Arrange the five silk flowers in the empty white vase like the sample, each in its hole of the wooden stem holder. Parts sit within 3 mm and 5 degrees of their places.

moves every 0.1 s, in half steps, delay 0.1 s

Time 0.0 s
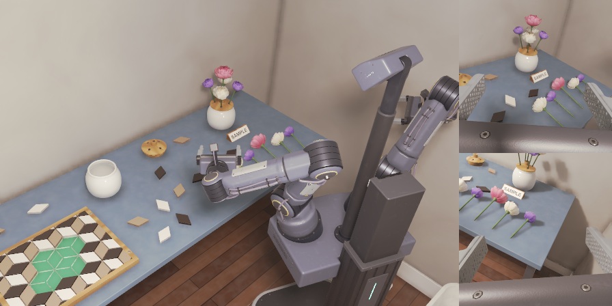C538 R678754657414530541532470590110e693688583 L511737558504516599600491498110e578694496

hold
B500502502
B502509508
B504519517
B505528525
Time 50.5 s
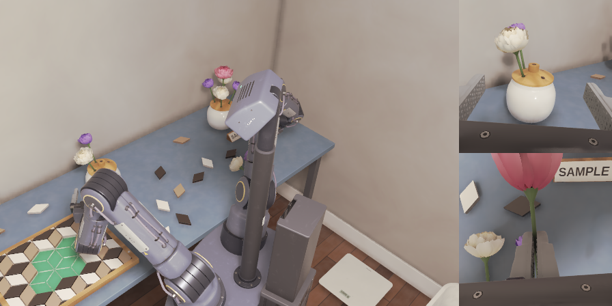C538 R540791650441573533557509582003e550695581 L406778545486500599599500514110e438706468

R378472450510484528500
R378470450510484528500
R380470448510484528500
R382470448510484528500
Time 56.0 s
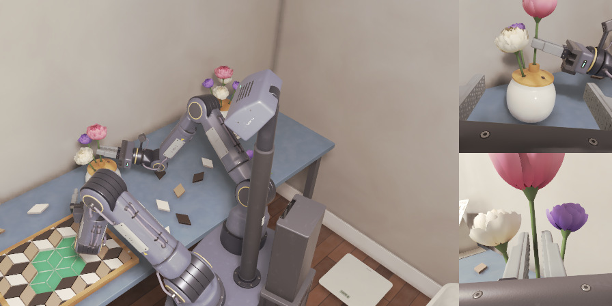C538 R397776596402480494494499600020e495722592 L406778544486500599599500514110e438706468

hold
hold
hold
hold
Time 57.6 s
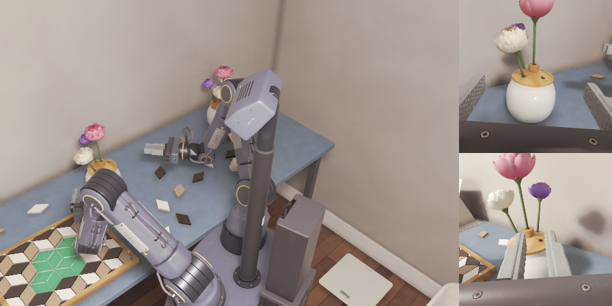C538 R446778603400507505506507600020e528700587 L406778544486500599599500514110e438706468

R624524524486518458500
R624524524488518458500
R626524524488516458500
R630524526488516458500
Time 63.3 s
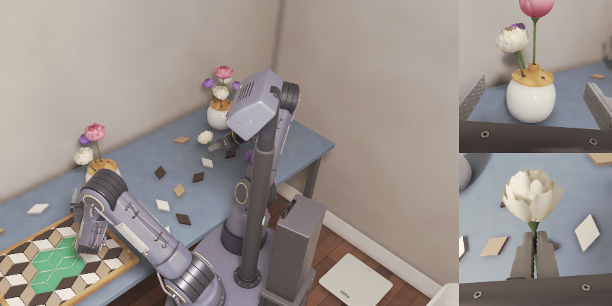C538 R492787620420556524544527586003e556689566 L406778544486500599599500514110e438706468

R376468478508494548500
R378468478508496546500
R380468478510496546500
R380470478510496548500
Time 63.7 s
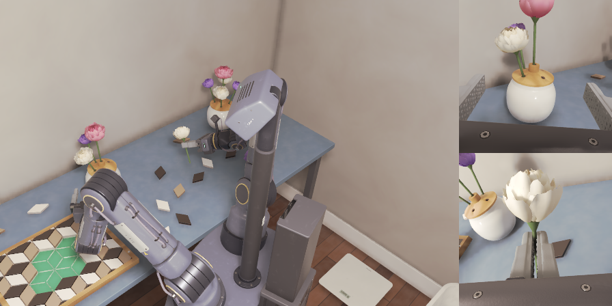C538 R465780616406524522530535589003e545693579 L406778544486500599599500514110e438706468

R384470478508496546500
R380468476508496546500
R386468476508496546500
R396474480506496540500
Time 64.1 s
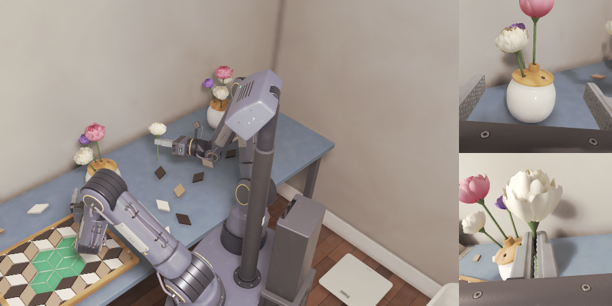C538 R440774611402490519514538592003e527704592 L406778544486500599599500514110e438706468

R406482484506498534500
R422490488504498524500
R434498494502498514500
R442504498502500506500
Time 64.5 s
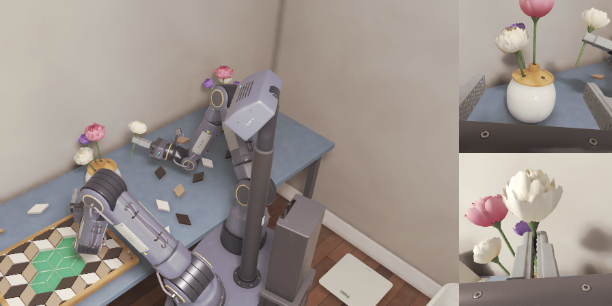C538 R424772609405475518508537592003e513715598 L406778544486500599599500514110e438706468

R442510500502500502500
R442512502
R446512504500500500500
R456510502
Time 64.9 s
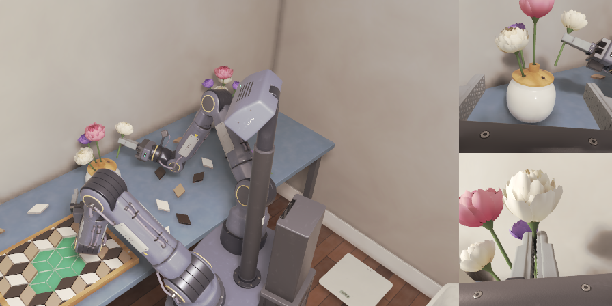C538 R412775610405474517507537593003e505721598 L406778544486500599599500514110e438706468

R466506500
R484502500
R496500500
hold
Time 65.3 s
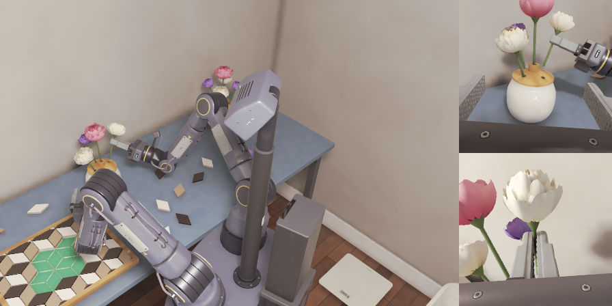C538 R407776610405474518507537593003e502723598 L406778544486500599599500514110e438706468

hold
hold
hold
R504498498
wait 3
R500506498
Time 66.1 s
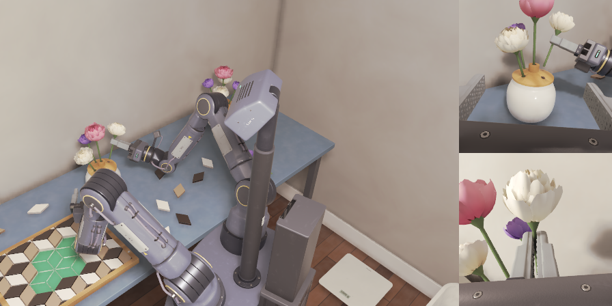C538 R407776610405474518507537593003e502723598 L406778544486500599599500514110e438706468

R498516494
R496520490504500500500
R494520488508500498500
R492522486508498496500
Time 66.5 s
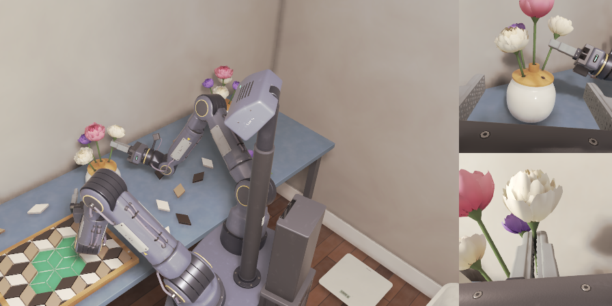C538 R406779609405474517507535593003e500726599 L406778544486500599599500514110e438706468

R492522486508498494500
R494518488506498494500
R494516488506498496500
R498510492504500498500
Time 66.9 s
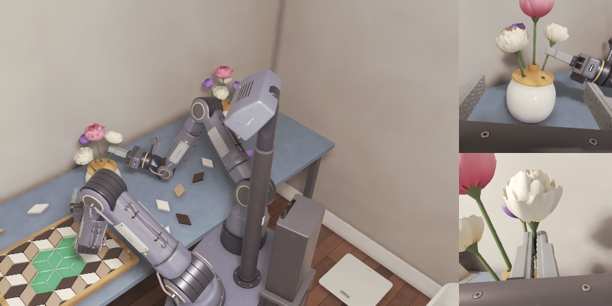C538 R404784607404477514507530595003e497728598 L406778544486500599599500514110e438706468

hold
hold
R502500500500500500517
hold
hold
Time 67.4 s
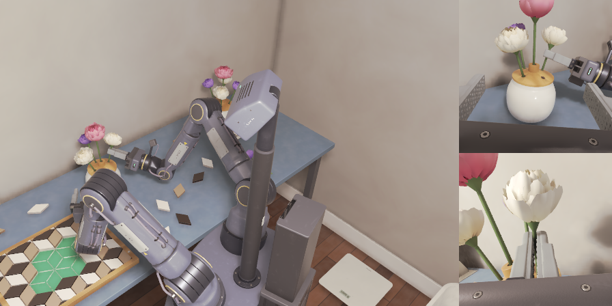C538 R404785606404477514507528596008e497729598 L406778544486500599599500514110e438706468

R500500498
hold
hold
hold
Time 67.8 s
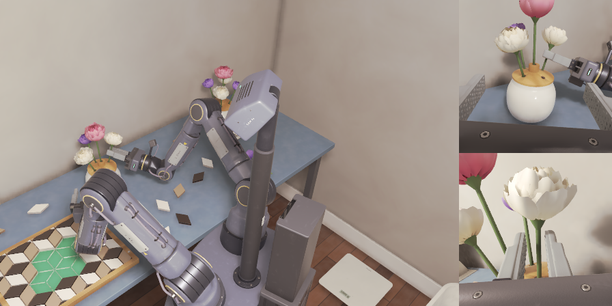C538 R404785606404477514508528596020e497729598 L406778544486500599599500514110e438706468

hold
R520496498
R540494496
R562490494e524478502
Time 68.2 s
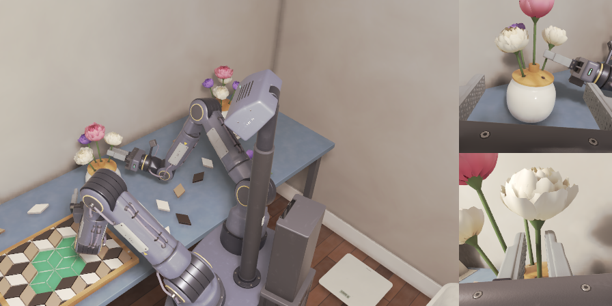C538 R408785606404477514508529596020e499728599 L406778544486500599599500514110e438706468

R578488494
R588488494500500498500
R590492496500500496500
R596496502498502488500
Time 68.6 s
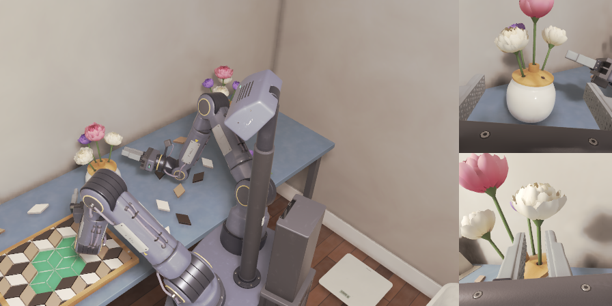C538 R423783605404478515508529596020e507721600 L406778544486500599599500514110e438706468

R604502512494504480500
R612506522492504470500
R622512530490506462500
R624514532490508458500
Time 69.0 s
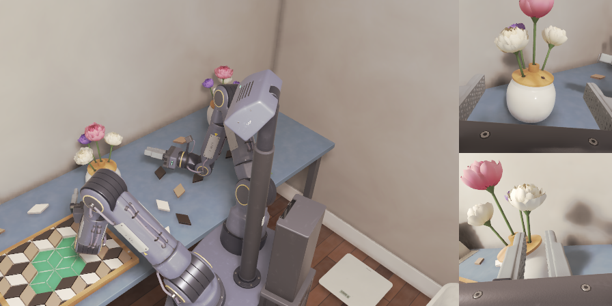C538 R450784609402500519518531593020e525708596 L406778544486500599599500514110e438706468

R628516532490508456500
R628516532488508456500
R630516534488508456500
R630516532490508456500
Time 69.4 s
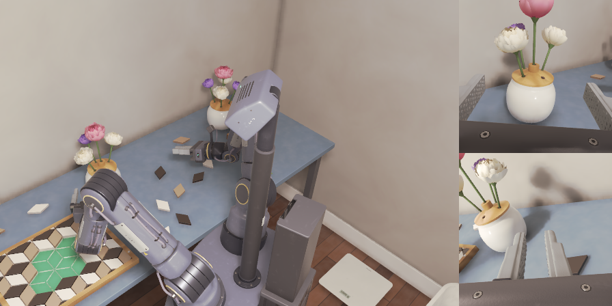C538 R477788617408532523533530589020e544695581 L406778544486500599599500514110e438706468

R634516534490508456500
R634514534490508456500
R634514534488508456500
R634512532488510456500
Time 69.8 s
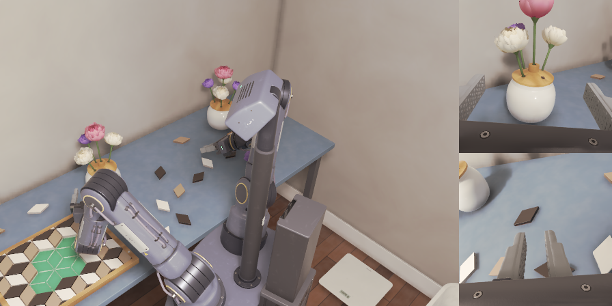C538 R502791623422558524545525586020e555689568 L406778544486500599599500514110e438706468

R634512532490508456500
R636512532490508456500
R638512532490508454500
R636510532490508456500
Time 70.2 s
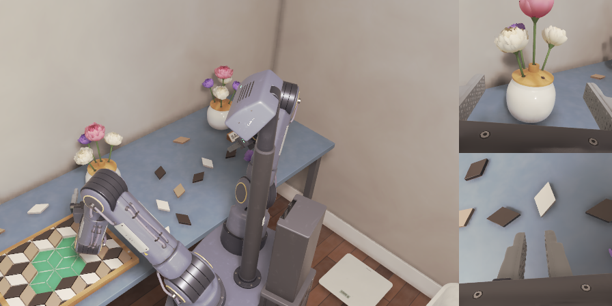C538 R530794630446581523557515581020e557688564 L406778544486500599599500514110e438706468

R632512530490508456520
R614530528490508462500
R590552528492506468500
R546568522496502480500
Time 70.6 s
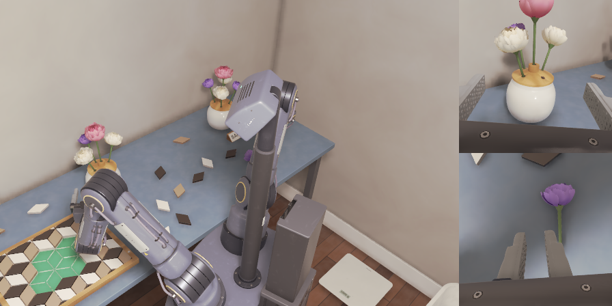C538 R558801637475595518565502576030e553691573 L406778544486500599599500514110e438706468

R516574516498502490500
R500562508
R496540504
R496518500
